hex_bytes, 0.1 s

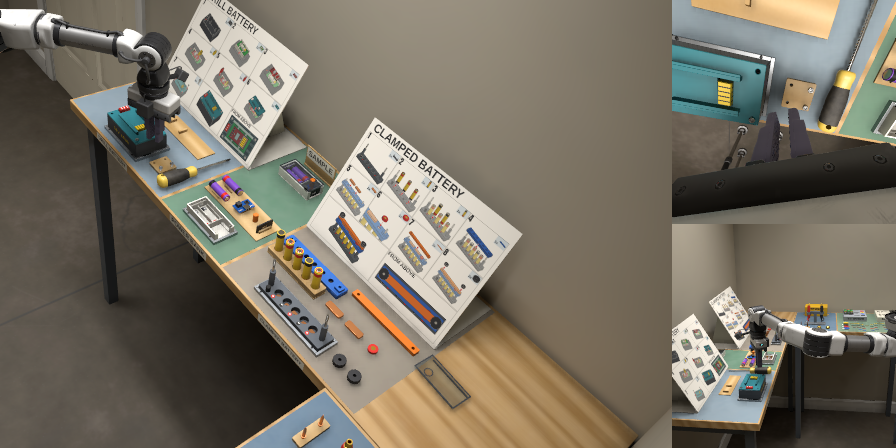R -256 1024 1290, 0 100 0, 91 0 -41, 13. Base. Camera 1111, 12 69 72, 99 -17 0

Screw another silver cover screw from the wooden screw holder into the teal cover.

7FD8187FF7F9816591D6B800800800
